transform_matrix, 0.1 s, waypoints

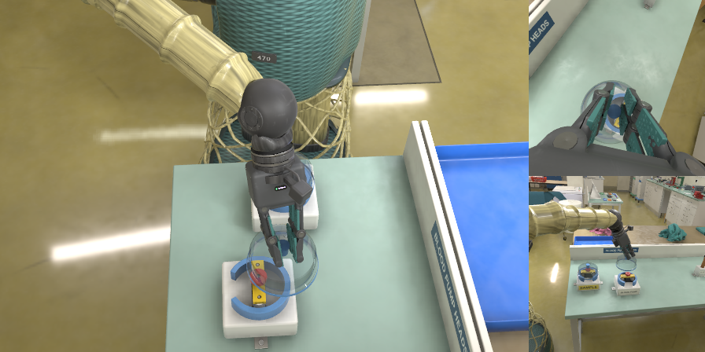R 800 163 211, 43 22 -87, 45 -89 0, 19. Camera 1302 242 1065, -59 -13 -80, -21 98 0
matrix: 0.782 0.448 0.433 0.800 0.391 -0.894 0.218 0.163 0.484 -0.001 -0.875 0.211; gripper: 0.019

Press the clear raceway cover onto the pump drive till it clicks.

matrix: 0.784 0.443 0.435 0.814 0.390 -0.896 0.209 0.125 0.483 0.006 -0.876 0.181; gripper: 0.001
